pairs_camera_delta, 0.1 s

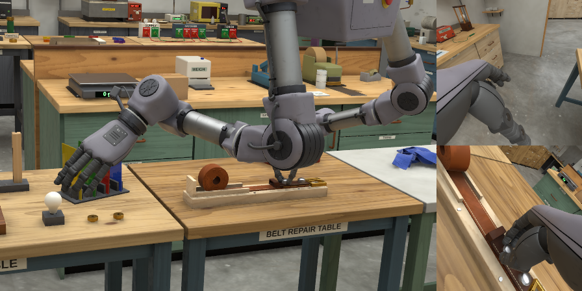R 204 102 2080, -5 97 25, -77 -20 61, 15, tips 15 32 124, 22 60 125, 5 64 125, -12 43 56, -28 40 51. L -279 62 1387, -48 76 43, 44 -21 87, 96, tips 15 12 123, 26 -105 124, 5 -106 125, -16 -106 122, -40 -102 103. Base. Camera 682, 6 -96 -26

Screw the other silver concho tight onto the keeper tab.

R: position x=-2 y=+0 z=+0 rotation rx=-0.8 ry=+22.2 rz=+6.0 grip=-15 thumb thumb_x=+1 thumb_y=+10 thumb_z=-3 index index_x=-1 index_y=-6 index_z=-2 middle middle_x=+0 middle_y=-9 middle_z=-4 ring ring_x=+0 ring_y=+0 ring_z=+0 little little_x=+0 little_y=-1 little_z=+1 | L: position x=+0 y=+0 z=+0
